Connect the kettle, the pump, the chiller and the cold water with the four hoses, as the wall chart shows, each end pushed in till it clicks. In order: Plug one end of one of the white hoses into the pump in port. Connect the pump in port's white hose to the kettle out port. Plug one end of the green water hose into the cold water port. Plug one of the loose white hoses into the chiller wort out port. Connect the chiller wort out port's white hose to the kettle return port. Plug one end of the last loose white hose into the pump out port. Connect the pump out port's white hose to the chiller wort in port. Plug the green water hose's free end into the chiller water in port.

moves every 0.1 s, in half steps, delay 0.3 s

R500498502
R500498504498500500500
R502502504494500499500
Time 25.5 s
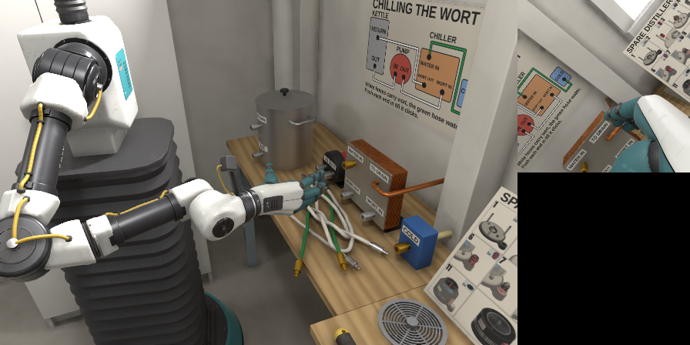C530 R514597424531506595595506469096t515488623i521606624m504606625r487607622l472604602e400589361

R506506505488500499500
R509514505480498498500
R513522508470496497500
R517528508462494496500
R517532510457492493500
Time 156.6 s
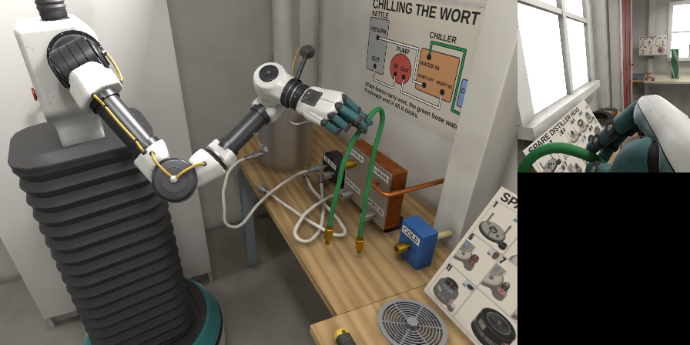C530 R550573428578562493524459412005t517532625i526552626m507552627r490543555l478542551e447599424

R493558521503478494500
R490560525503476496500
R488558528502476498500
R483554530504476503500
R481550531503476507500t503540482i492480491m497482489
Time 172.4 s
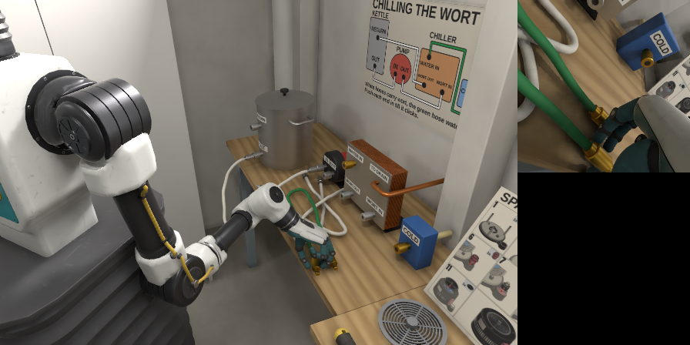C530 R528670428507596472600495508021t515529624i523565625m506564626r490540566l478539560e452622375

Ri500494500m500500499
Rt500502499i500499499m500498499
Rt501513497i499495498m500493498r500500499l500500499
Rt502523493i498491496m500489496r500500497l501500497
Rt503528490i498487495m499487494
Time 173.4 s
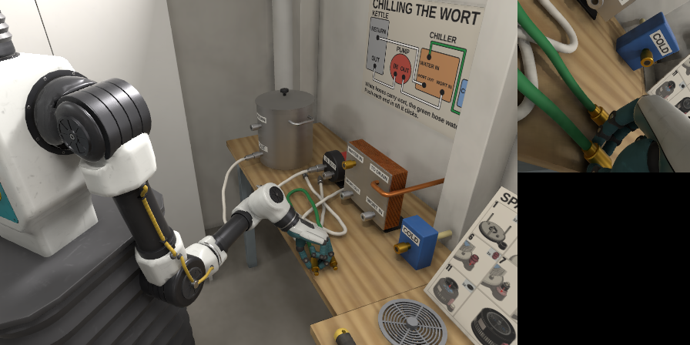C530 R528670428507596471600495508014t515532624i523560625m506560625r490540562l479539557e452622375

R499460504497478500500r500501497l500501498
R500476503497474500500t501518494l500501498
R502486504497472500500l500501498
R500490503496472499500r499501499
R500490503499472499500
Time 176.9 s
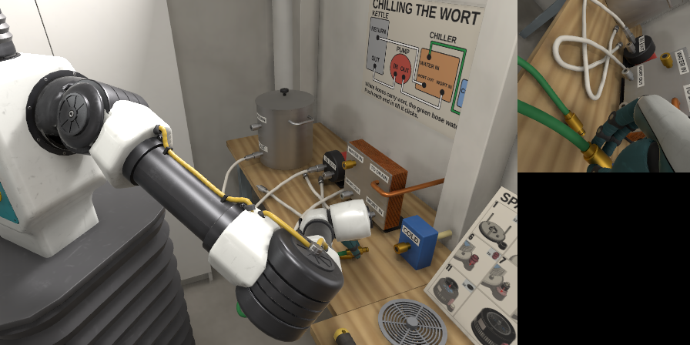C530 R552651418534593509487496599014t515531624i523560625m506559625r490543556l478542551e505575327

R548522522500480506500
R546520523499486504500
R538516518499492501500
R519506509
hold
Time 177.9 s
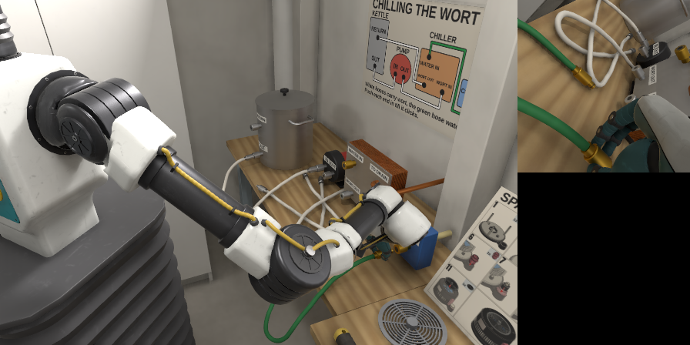C530 R568659425527595515467495594014t515531624i523560625m506560625r490543556l478542551e505591349

R503496503
R509494505
R509494505
R506494505
R504496504
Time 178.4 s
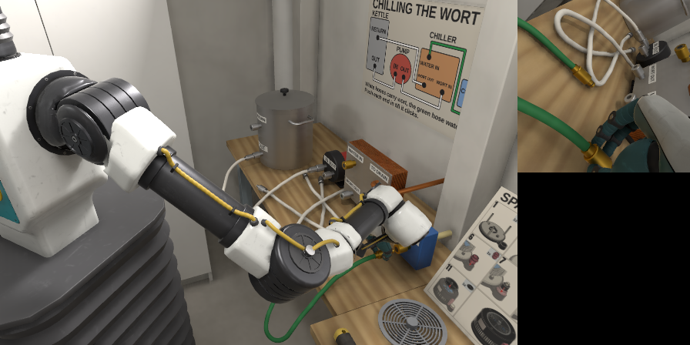C530 R570659425527595514467495594014t515531624i523560625m506560625r490543556l478542551e506591351

R504496504
R506496503
R506496503
hold
hold
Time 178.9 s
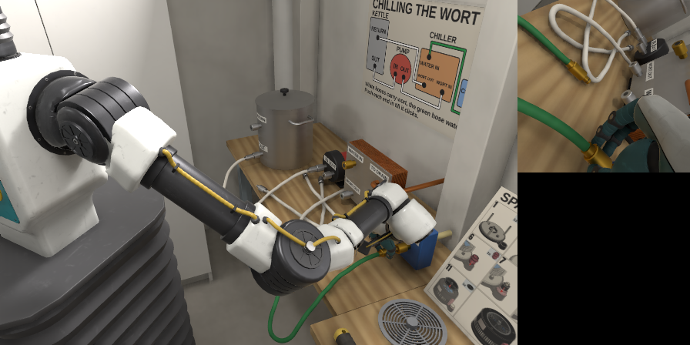C530 R572659426527595514467495594014t515531624i523560625m506560625r490543556l478542551e506592354

R500496500t501521493i499490497m500489495
Rt501524491i498489496m500488494
Rt501526490i498488496m500486494
Rt502530487i497486494m499485492
R501494501499498501500t502532486i498484494m498483492
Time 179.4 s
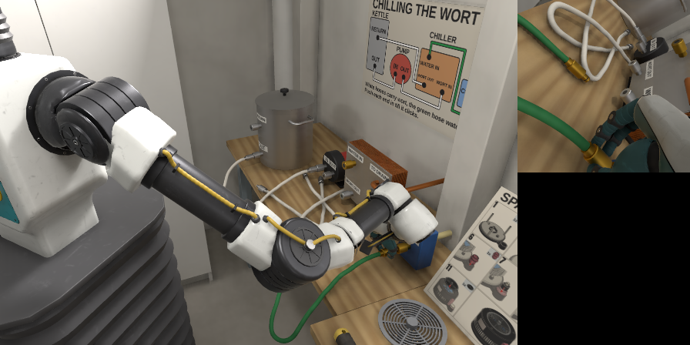C530 R573659426527595514467495594014t515531624i523560625m507560625r490543556l478542551e506592355

R506494503499496501500t503533485m498483491
R507494504500496500500
R509496502t502533485i496484493
hold
hold
R501496501
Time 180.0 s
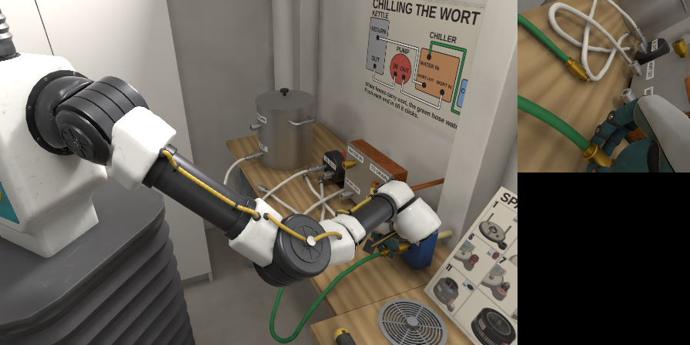C530 R574659426526596515465495593013t517532624i525560625m508560625r490543556l478542551e507592358

R501496501500500500500
hold
hold
R499496501t500525490i499488496m498487494
R496496499501498499500t500509498i500496499m499495499
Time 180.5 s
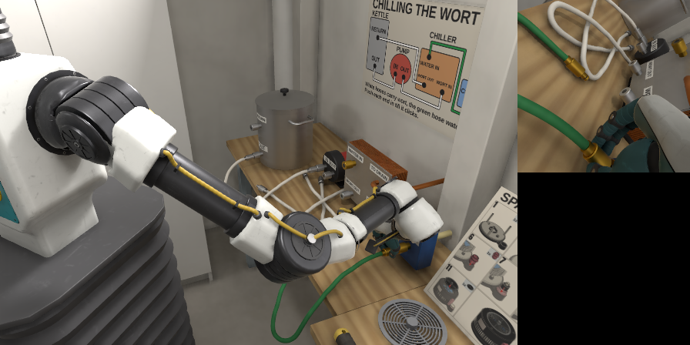C530 R574659427525596515465495593013t516532624i523560625m508560625r490543556l478542551e507592359

R488498495500494497500t500499500i500501500m500501500
R476502491501490496500t500497500i499503500m500503500
R465504487501486496500t501496499i499505499m501505499
R463504485503484494500t500495500i500508500m500508500r500498503l500498504
R470502489503488497500i501505500m499506500r500499503l500499503
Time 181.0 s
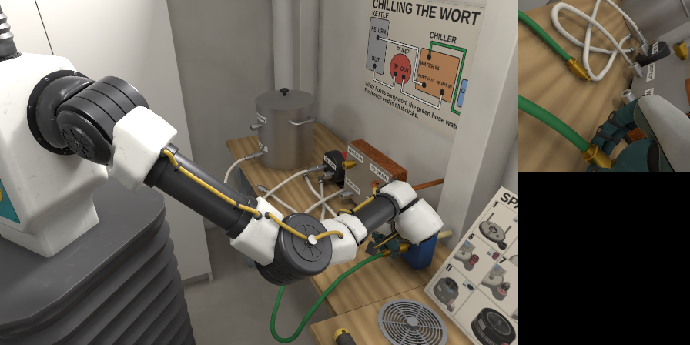C530 R572659426526595516461495592018t516529624i523562625m508561625r490543556l478542551e507592356

R481502494501492499500t499499500r500498507l501498506
R491498498r500500504l501500503
Rm499500500r500500504l500500503
Rr500500502l500500502
Rr500500502
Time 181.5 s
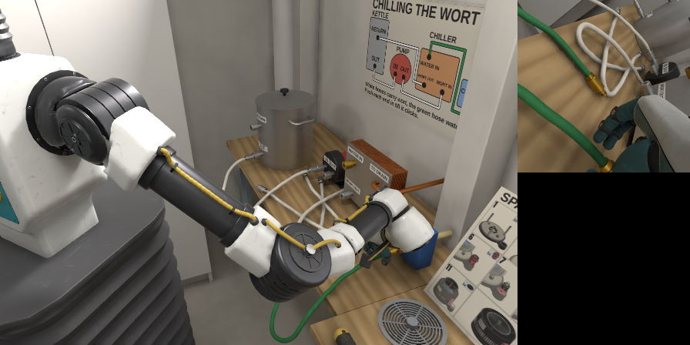C530 R566661423527594520452495588028t515525624i524568625m507569625r490541562l479540557e506591350

Rt500504500i500496500m500495500r500499502l501499502
Rr500499502
Ri500496500m500495500
Rt500503500i500495500m500495500
Rt499503500m500495500
Ri500495500m500495500
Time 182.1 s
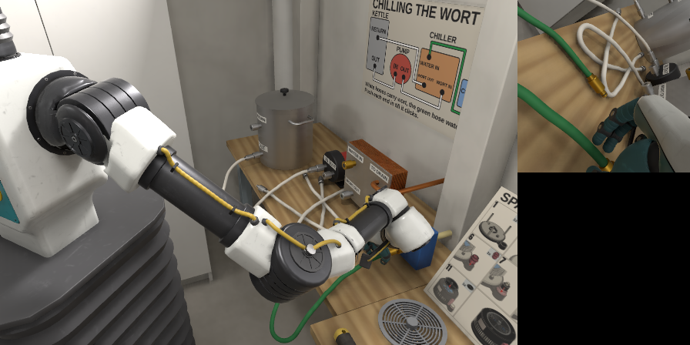C530 R566661423527594520452495588020t516529624i524564625m506564625r490540566l479539559e506591349

Rt500503500i500495500m500495500
Rt500503500i500495500m500495500
Rt500504500i500495500m500495500
Rt500504500i500494500m500494500
R503496503t500506500i500493499m500494499
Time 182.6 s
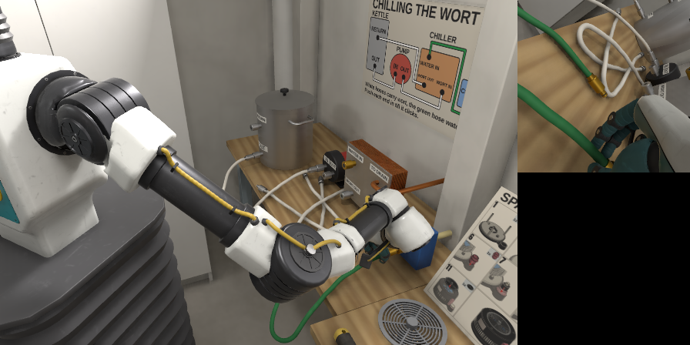C530 R566661424527594520452495588010t515532624i524558626m506557626r490540566l479539559e506591349

R512492505t500502500i499492499m500493499
R517490508t500505499i499495499m500496498
R523490507t500519494i496489496m499489495r500500499l500500499
R524490509t500533487i495482493m498483491r500500497l500500497
R526492510t502540480i493477489m497478487l501500497
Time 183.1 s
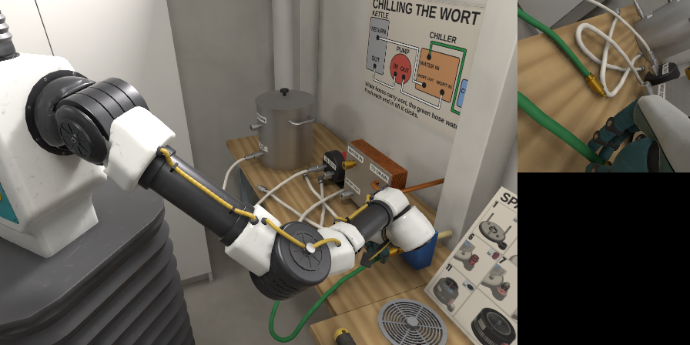C530 R567660424526594520452495588008t518531626i525555627m507554627r490540566l479539559e506591352

R526492510i492478490r500500497
Rr500500497l501501497
R514498502
R504498498r500500497l500500498
R496500496r500500497l500500498
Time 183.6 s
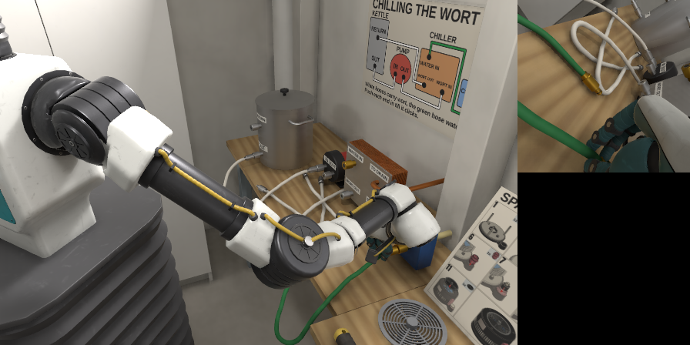C530 R569659425526595520452494587005t520534625i528555627m506554627r490540562l479539556e507591356

R487500494l500500498
R483500492t500539481m498478487r500501498l500501498
R484502494i491478490
R483502495r500501499l500501499
Ri491477490r499501499l500501499
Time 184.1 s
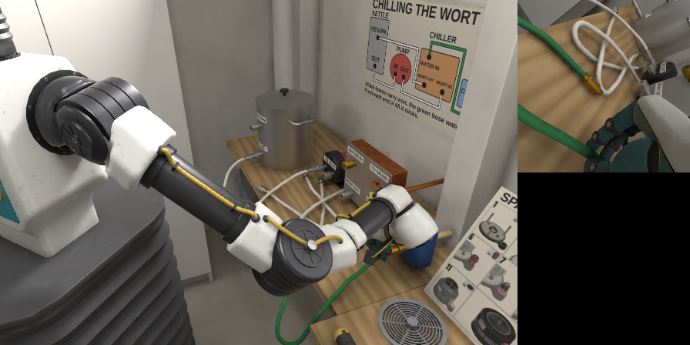C530 R568659424528594520452495588005t520534625i527554627m506554627r490540558l479540552e507590351

R486500495
Rm498478486r500501499
Rt501540480r500501499l500501500
R490502496t500536483i493480491m498482488r500501500
R494502497t498518492i496495497m500496494r500499502l500500503
R497502497t496497499i499510499m500512498r500498507l501498506
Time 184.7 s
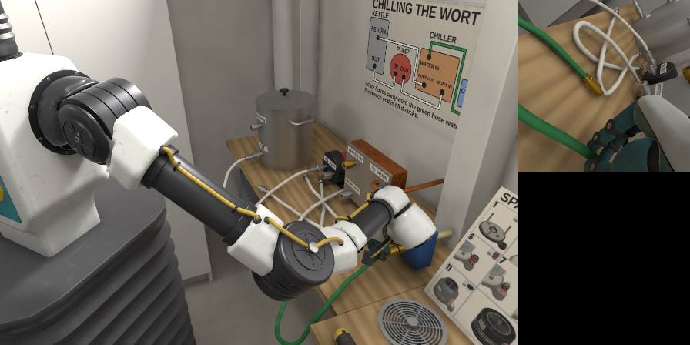C530 R568659424528594521452495588005t520534625i526554627m506553627r490542556l478541551e506590350

Rt496488500i500515499m499516498r500498508l501497507
R493488496t496486500i499516498m499517499l500499503
R490468493i499510499m500510500r500501503l500500502
R488452489500506500500t500497500i500503500m500503500r500500502l500500502
R490444491500514500500i500499500
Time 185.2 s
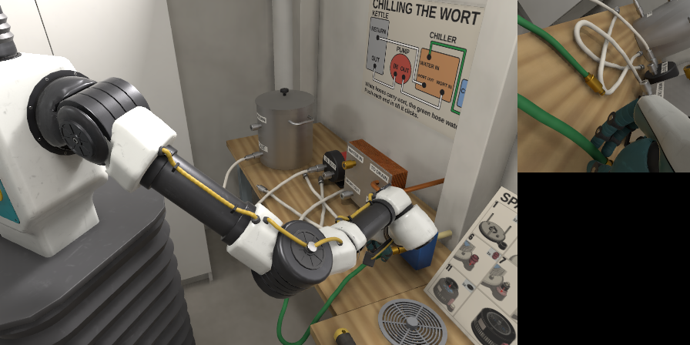C530 R568659424527594520452495588029t515525625i524569626m506569625r490540564l479539558e506590350

R491444492500518500500
R493452496500520500500i500499500
R494458497500520500500
R496466499500518500500
R497476500501512499500
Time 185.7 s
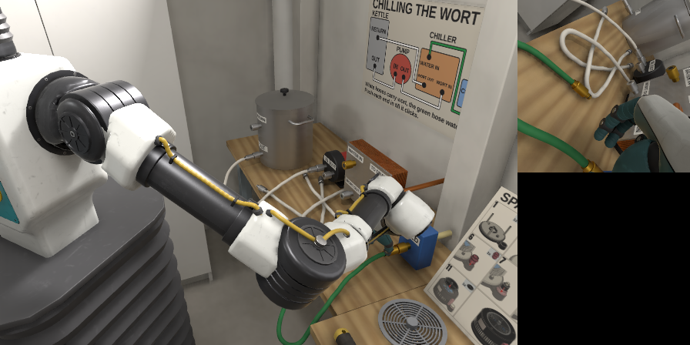C530 R566647422530594516463495593034t515522625i524571625m506572625r490540566l478539560e510578337

hold
hold
hold
R480498504499490501500t500505500i500495500m500496500
R462500506499480501500
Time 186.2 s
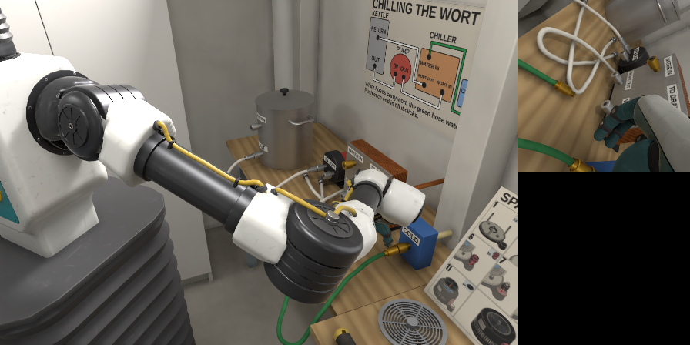C530 R566642421532594514472495596034t515522625i524571625m506572625r490540566l478539560e512570334

R452502508499472501500m500496500
R447504508500468503500t500504499m500499500
R441504511500466503500t501509498i499496499m500496499r500500498l501500498
R441504511499464501500t500499500i500499500m500499500r500501500l501500500
R442504510499466501500t500497500i500501500r500500501
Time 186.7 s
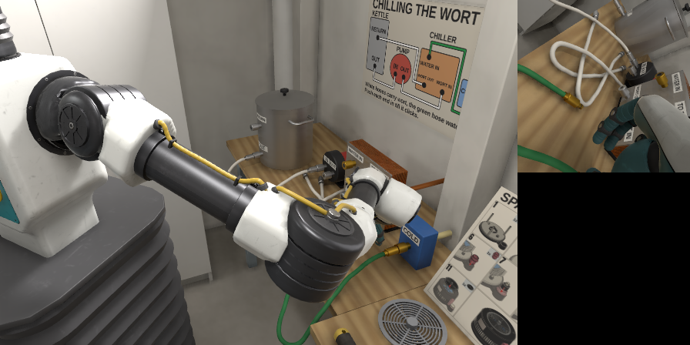C530 R557643423527594519455495589025t515527624i524566625m506567625r490540566l478539560e512570334

R442504510499466501500t499496501r500500501l500500501
R444502508499466501500
R448502509499468501500
R455502508499474501500
R466502507499482501500
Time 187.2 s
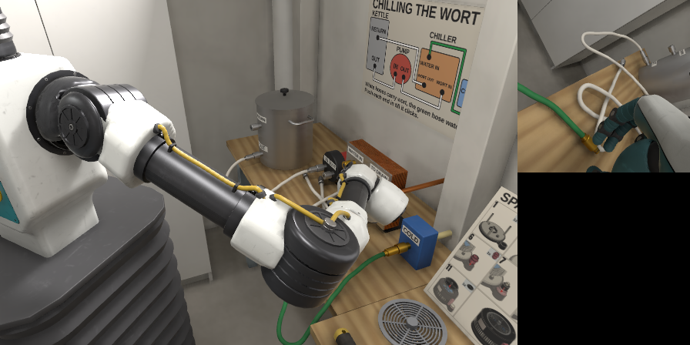C530 R543645425520595525431495572024t515528624i524566625m506566625r490540566l479539560e510575335

R480500504499490501500
hold
hold
hold
B502502499
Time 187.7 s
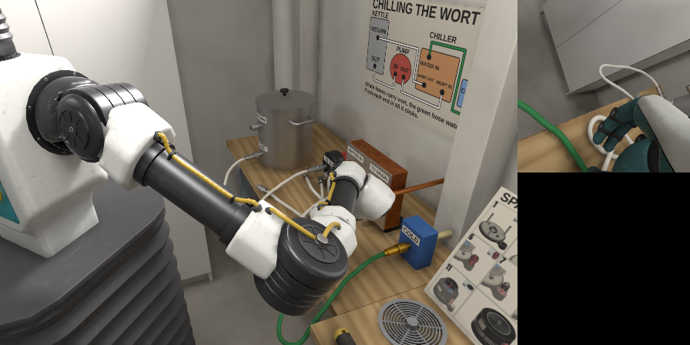C530 R534646427514595528420495559024t515528624i524566625m506566625r490540566l479539560e508579337

B509508496
B520517492
B530527487
B538534484
B543538482
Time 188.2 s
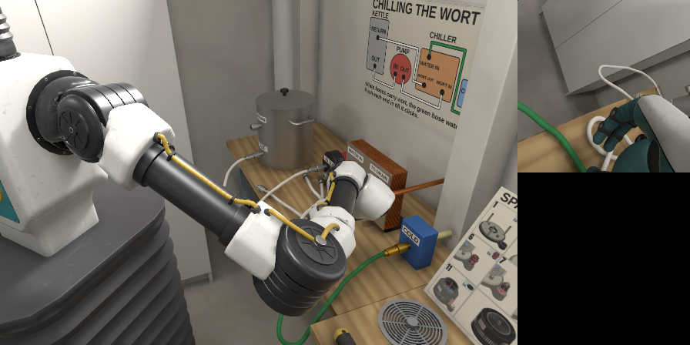C530 R534646429515595528420494560024t515528624i524566625m506566625r490540566l479539560e507580341

B547541480
B547541480
B545539481
B540535483
B533529486
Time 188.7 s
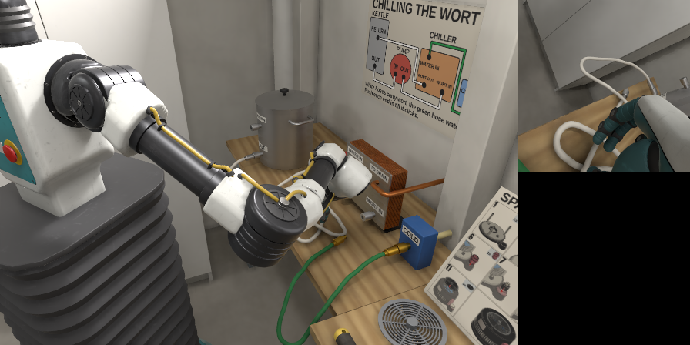C530 R529646451517595526425495566024t515528624i524566625m506566625r490540566l479539560e496579363

B524521490
B514512494
hold
hold
hold
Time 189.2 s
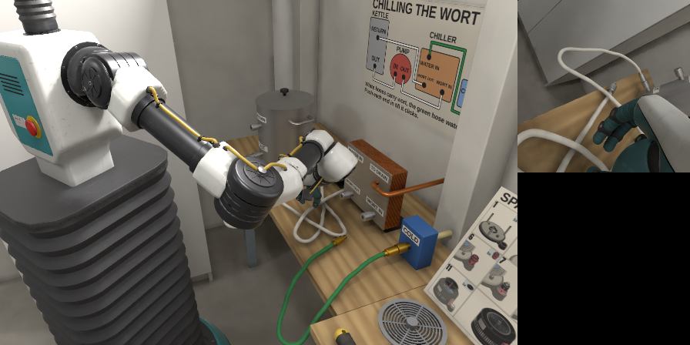C530 R528646466518595525428495569024t515528624i524566625m506566625r490540566l479539560e491579379

hold
hold
hold
hold
hold
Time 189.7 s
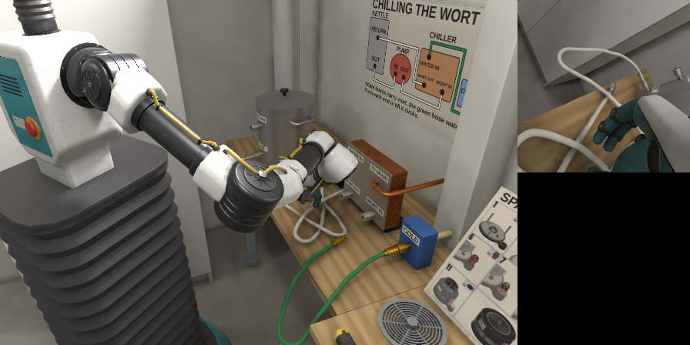C530 R528646465518595526428495569024t515528624i524566625m506566625r490540566l479539560e490579379

hold
hold
R490510503500494500500
R484526506499486502500
R480536508499482502500
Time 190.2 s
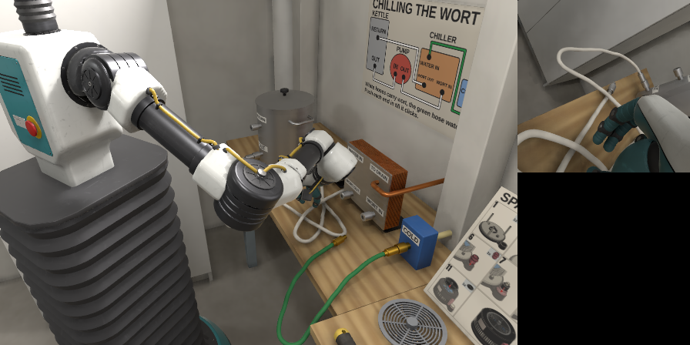C530 R528646465518595526428495569024t515528624i524566625m506566625r490540566l479539560e490579379

R480536508497482500500
R481530506497484500500
R482524505499486502500
R489512502500492500500
hold
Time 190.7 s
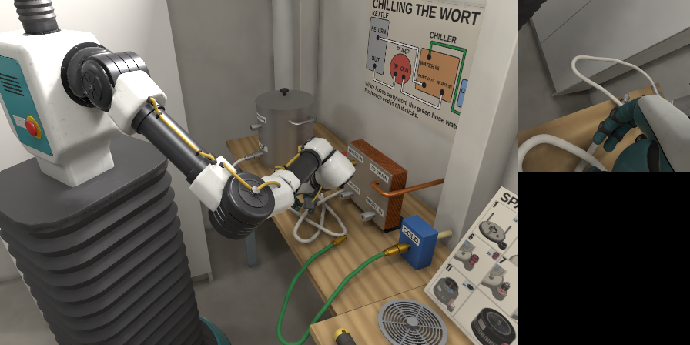C530 R523655466513596527419495558024t515528624i524566625m506566625r490540566l479539560e485592386

hold
R499498502
R499498502
R497500500
R491512496497492500500
R486526492496484502500
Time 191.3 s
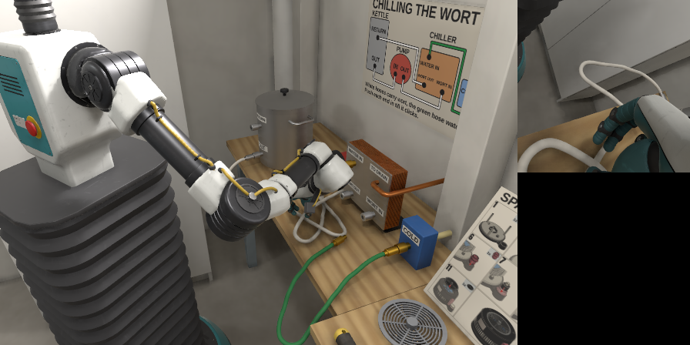C530 R522657467512595527417495555024t515528624i524566625m506566625r490540566l479539560e484594388

R486536495496482502500
R490538500496486502500
R494536505
R498528506
R498516503498500499500
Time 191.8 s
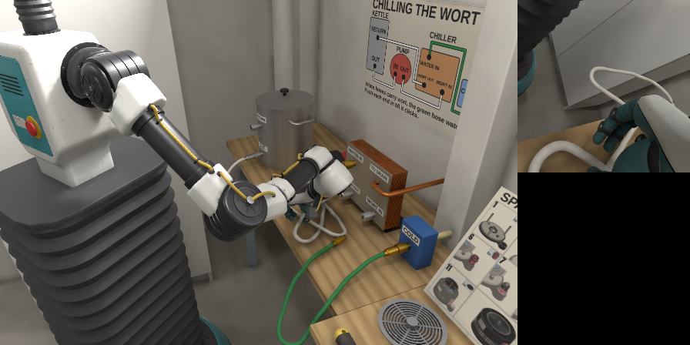C530 R520663465508596526412495546024t515528624i524566625m506566625r490540566l479539560e482600394

hold
hold
R499496502t500505500i500496500m500496500
hold
Rt500505500i500496500m500496500
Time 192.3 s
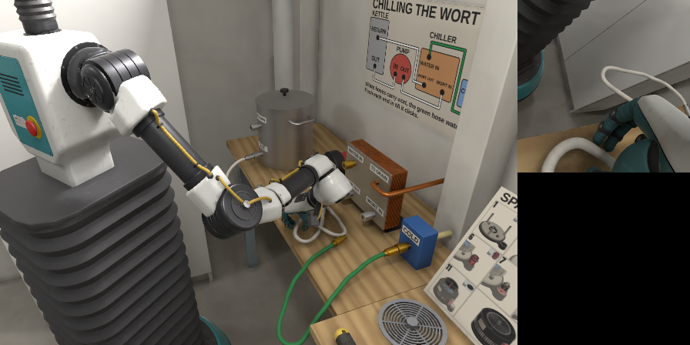C530 R519669466507596525411495545024t515528624i524566625m506566625r490540566l479539560e480602398

Rt500504500i500496500m500496500
Rt500504500i500496500m500496500
Rt500504500i500495500m500496500
Rt500504500i500495500m500496500
Rt500504500i500495500m500496500
